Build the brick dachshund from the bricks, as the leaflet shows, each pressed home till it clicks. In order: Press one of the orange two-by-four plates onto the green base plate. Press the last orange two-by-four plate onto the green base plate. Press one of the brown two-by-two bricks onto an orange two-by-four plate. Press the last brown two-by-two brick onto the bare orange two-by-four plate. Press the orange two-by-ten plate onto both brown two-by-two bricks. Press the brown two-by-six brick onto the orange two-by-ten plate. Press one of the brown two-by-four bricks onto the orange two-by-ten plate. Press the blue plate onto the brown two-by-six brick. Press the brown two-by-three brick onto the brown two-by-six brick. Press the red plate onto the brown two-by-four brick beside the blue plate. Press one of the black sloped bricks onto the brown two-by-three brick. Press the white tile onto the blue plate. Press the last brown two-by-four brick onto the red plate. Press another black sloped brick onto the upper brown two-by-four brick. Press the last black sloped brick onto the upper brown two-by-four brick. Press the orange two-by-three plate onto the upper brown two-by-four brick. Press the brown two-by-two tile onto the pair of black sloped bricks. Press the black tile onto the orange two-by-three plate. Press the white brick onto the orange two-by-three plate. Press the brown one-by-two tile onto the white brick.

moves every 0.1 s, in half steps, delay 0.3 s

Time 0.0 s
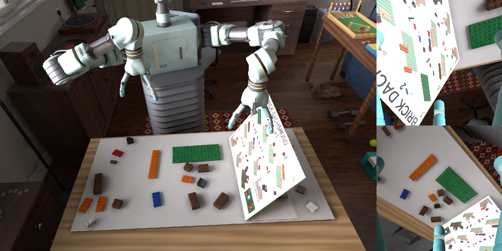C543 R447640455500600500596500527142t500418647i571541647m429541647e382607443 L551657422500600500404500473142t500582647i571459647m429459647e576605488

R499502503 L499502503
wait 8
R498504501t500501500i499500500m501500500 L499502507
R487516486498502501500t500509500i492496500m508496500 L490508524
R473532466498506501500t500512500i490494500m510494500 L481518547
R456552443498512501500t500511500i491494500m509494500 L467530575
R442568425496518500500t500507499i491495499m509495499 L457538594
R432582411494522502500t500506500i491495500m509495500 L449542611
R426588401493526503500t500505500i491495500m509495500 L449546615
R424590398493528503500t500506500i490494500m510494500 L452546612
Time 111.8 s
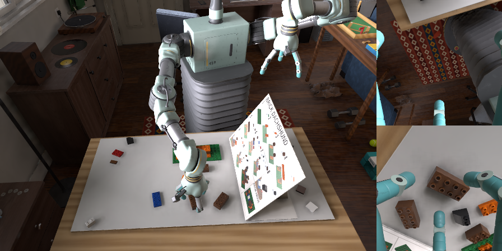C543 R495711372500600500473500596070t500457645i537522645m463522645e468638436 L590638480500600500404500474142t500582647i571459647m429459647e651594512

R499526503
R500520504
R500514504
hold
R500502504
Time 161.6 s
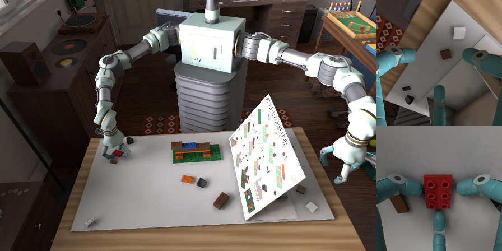C543 R405723442500600500583500556048t500469632i528516632m473516632e401645510 L617677376500600500462500408066t500541643i535480643m465480643e625623446

Rt500500501i498499500m501499500
Rt500501500i496498499m503498499
Rt500505498i493496497m507496497
hold
Rt500504499
Rt500504499i495496498m503498499
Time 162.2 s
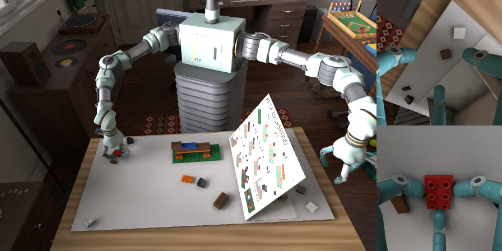C543 R405723442500600500583500556035t500473631i522513631m479512630e401645510 L617677376500600500462500408066t500541643i535480643m465480643e625623446

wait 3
R500496504
R502486504
R506468504500498500500
R514450503t500502499i498496499m500500501
R546442502500494500500
R586442503499490498500
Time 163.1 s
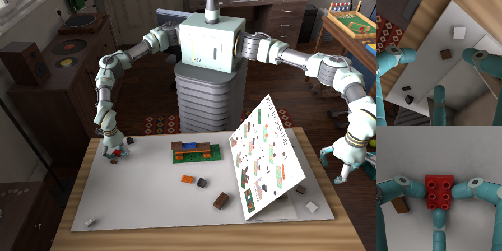C543 R405721442500600500583500556033t500474632i521513631m481511630e400644511 L617677376500600500462500408066t500541643i535480643m465480643e625623446

R626448501499486498500t500505498i496495498m503499499
R648454500500484500500
R659460500500480500500
R661462501500478500500
R661462501500478500500i495494497m501499500
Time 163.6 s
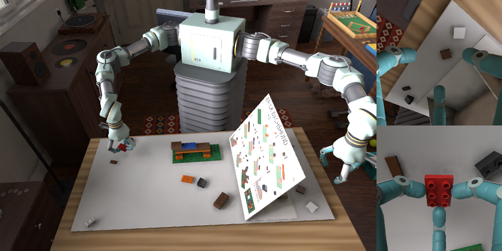C543 R419710442500600499579500561032t500474632i521513632m482511631e402637508 L617677376500600500462500408066t500541643i535480643m465480643e625623446

R661460501502478499500
R661460501501476497500
R662462503501476497500t500505498
R662462503499476498500
R661462501500476500500
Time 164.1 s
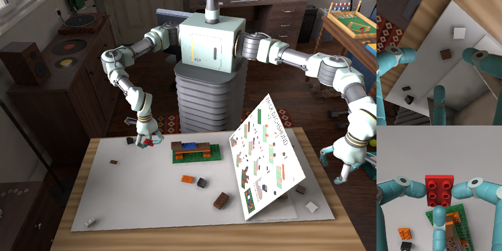C543 R456701441500600500568500573031t500474632i521513632m484510630e414632496 L617677376500600500462500408066t500541643i535480643m465480643e625623446

R661462501500476500500i495493496
R659468500499478498500m501499499
R646486501499482498500
R627512503499486498500i494493496
R593542504500488500500m501500500
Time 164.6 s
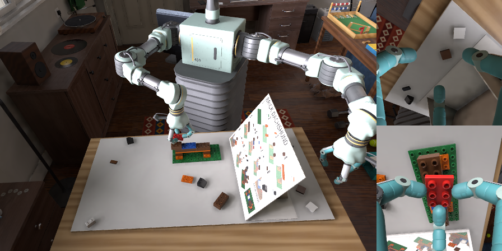C543 R487694440500600500555500583031t500474633i521513632m484510630e435627483 L617677376500600500462500408066t500541643i535480643m465480643e625623446

R558562504499490498500
R527564502
R508554503
R501532502498498501500
R500516504
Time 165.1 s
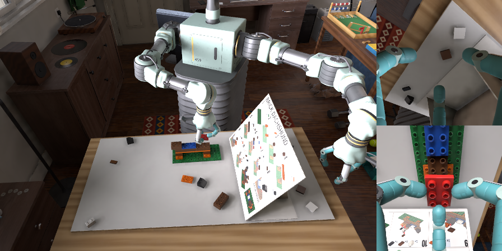C543 R510700439500600501546499589030t500474633i521513632m484509630e451632478 L617678376500600500462500408066t500541643i535480643m465480643e625623446

hold
hold
hold
Rt500506497i494492495m500501500
hold
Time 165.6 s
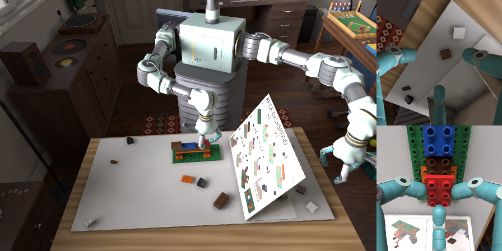C543 R510704439500600500546500589030t500474633i521513632m484509630e451635477 L617677376500600500462500408066t500541643i535480643m465480643e625623446

hold
hold
R496500502
hold
hold
R499502503
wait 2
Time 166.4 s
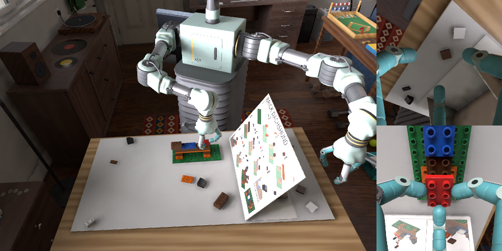C543 R509704439500600500546500589031t500474633i521513632m484510630e451634477 L617677376500600500462500408066t500541643i535480643m465480643e625623446

R500504504501500491500
R497504503500500485500
R495506504500500478500
R494506502500498478500
R496508502499498483500
R499510503
R501510502
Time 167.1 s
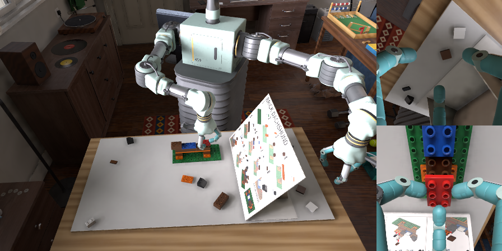C543 R509705439510600500545496589031t500474633i521513632m484510630e446638479 L617677376500600500462500408066t500541643i535480643m465480643e625623446

R502508504
R499508503
R499506503
R497506503
R494504502
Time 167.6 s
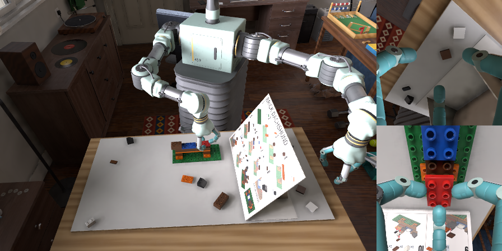C543 R510707439514599500544494589031t500474633i521513632m484510630e444641480 L617677376500600500462500408066t500541643i535480643m465480643e625623446

R497506503
hold
R499506503i495492496m501499499
hold
hold
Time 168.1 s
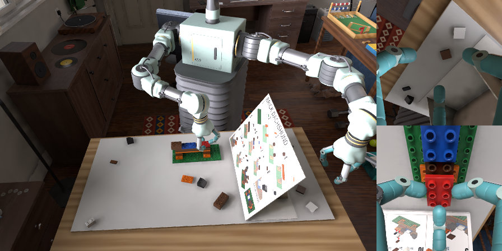C543 R509707439514599500544494589030t500474633i521514632m484510630e444641480 L617677376500600500462500408066t500541643i535480643m465480643e625623446

R499504503t500503499i497496499
R499502503t500500501i499500500m500501500
Rt500498500i501501500m498501500
R500500504t500497500i503501500m497502501
R502494504499500507500t500495500i504502500m496503501
R502486504500500515500t500495500i506503502m492505501
R502482504499500522500i504501501m492505502
R501482502499500522500
R502488504500500515500m496502501
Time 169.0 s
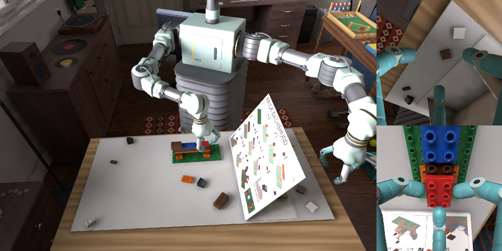C543 R509706439511599500545495589040t500469633i525516632m479513631e446639479 L617677376500600500462500408066t500541643i535480643m465480643e625623446

R501492502499500509500
hold
hold
hold
hold
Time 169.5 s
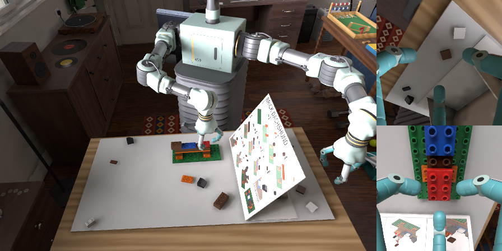C543 R509704439500600500545500589048t500468633i527516633m473516632e451634477 L617677376500600500462500408066t500541643i535480643m465480643e625623446

hold
hold
R502502504
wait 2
R497502503500518500500t500508500i494496500m507496501
R494502502500538500500t500512500i491494500m510494501
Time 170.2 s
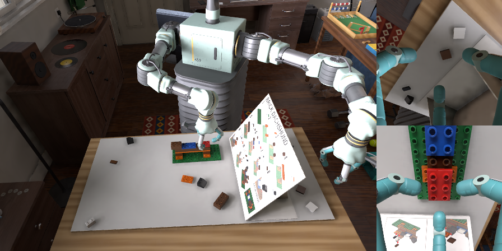C543 R510704439500600500545500589048t500468633i527516633m472516632e451634477 L617677376500600500462500408066t500541643i535480643m465480643e625623446

R493502503500554500500i489493499m510494500
R491502504500560500500t500512500i489494500m511493500
R491502504500560500500t500500499i497499498m502498498
R491502504500558500500t500505496i492496494m508495494
R493502503500542500500t500502500i497498500m503498500
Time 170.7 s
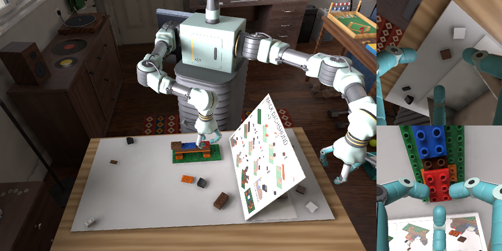C543 R509704439500600500569500573019t500483633i515509633m485509633e451635478 L617677376500600500462500408066t500541643i535480643m465480643e625623446

hold
R499504503t500502502
R499508503t500503499i496498498m504498498
R499514503t500508495i489494492m511494492
R499520503t500501499i498499499m502499499
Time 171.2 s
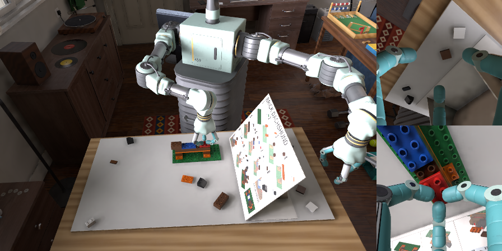C543 R508704439500600500584500555012t500485632i512507633m488507632e449637478 L617677376500600500462500408066t500541643i535480643m465480643e625623446

R499522503t500499502i504502503m496502503
R499522503t500497503
R499528503t500497504i505503504
R500532504t500496504i506504505m496503503
Rt500496505i507504506m496503504
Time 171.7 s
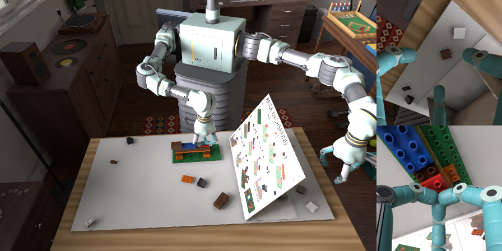C543 R508706439500600500583500555003t500490630i507504629m492504630e450638478 L617677376500600500462500408066t500541643i535480643m465480643e625623446

Rt500495506i507505507m495503505
Rt500494506i508505507m495504505
R500524504t500493507i509506508m494504506
R500510504i510506508
R500492504t500492508i511507509m493505507
R500478504t500492508i511507509m492505507
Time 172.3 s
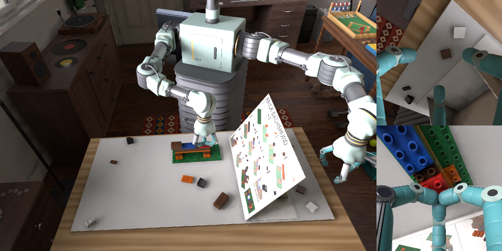C543 R508707439500600499584500555003t500490629i508504629m492505629e450639478 L617677376500600500462500408066t500541643i535480643m465480643e625623446

R500468504t500493506i509506507m493505506
R505460502t500497502m499501500
R513454499t500503497i497498497m503498497
R513466499t500505495i493496495m504497496
R508482499i493496495
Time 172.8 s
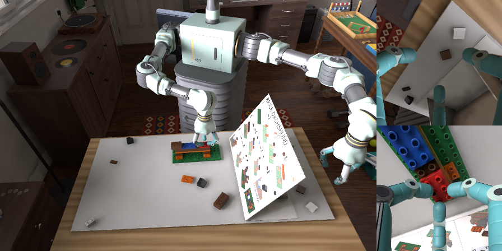C543 R508701439500600500583500555023t500482637i519511638m485509636e450635478 L617678375500600500462500408066t500541643i535480643m465480643e625623446

hold
hold
hold
hold
hold
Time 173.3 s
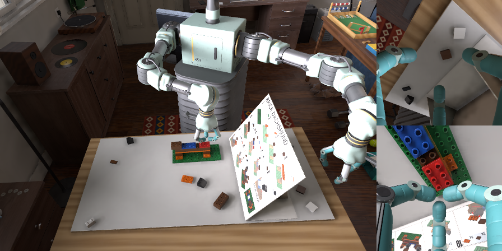C543 R510698438500600500583500555011t500487633i512507633m488507633e452632477 L617677375500600500462500408066t500541643i535480643m465480643e625623446

R478490509t500495500i504502500m497502500
R453480513499502498500t500487501i511506500m489506500
R412480522499506498500t500481502i518510503m483510503
R381488527500508500500t500483507i522512513m478512513
R355500533500510500500t500484512m484509512
R344506536500512500500t500490509i509505507
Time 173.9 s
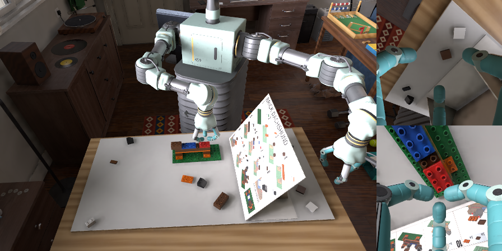C543 R504695439500600500584500554034t500474634i521512634m479512634e445631479 L617678375500600500462500408066t500541643i535480643m465480643e625623446

R340510537500514500500
R338512538500514500500t500498501
R338512538501514502500
R338512538501514502500t500498500
R340510537500516500500t500499500
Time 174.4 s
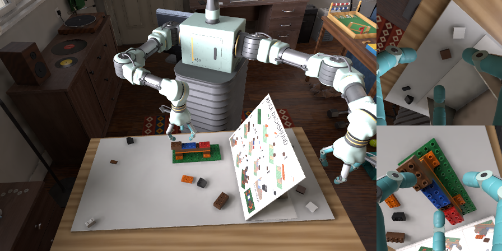C543 R476696446501600499588500548068t500459646i537521645m463521645e418630492 L617677376500600500462500408066t500541643i535480643m465480643e625623446

R340510537500516500500
R340512537500514500500
R342514537501512502500
R353518532500510500500
R369526529500510500500
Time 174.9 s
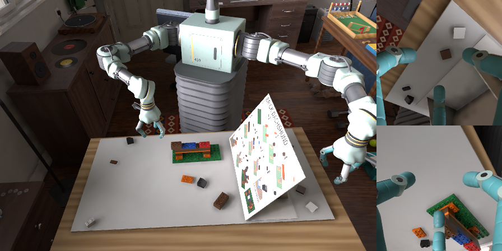C543 R443698454501600499592500538070t500457645i537521645m463521645e398630512 L617677376500600500462500408066t500541643i535480643m465480643e625623446

R399540523500508500500
R428552520501506502500
R459554511
R482548508
R493532503
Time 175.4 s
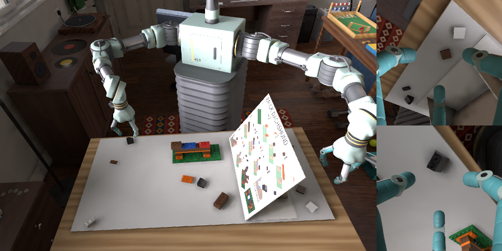C543 R414704460501600500595499531070t500457645i537521645m463521645e390633526 L617677376500600500462500408066t500541643i535480643m465480643e625623446

hold
hold
hold
R501516502
R501530502
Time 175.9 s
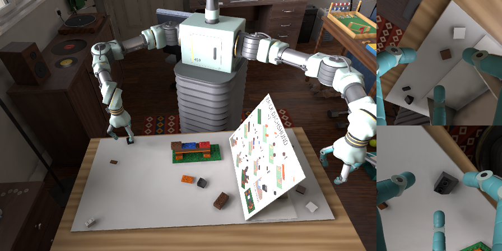C543 R411710461500600500595500530070t500457645i537521645m463521645e390636527 L617677376500600500462500408066t500541643i535480643m465480643e625623446

R501538502
R499536503
R499528503
R499522503
hold
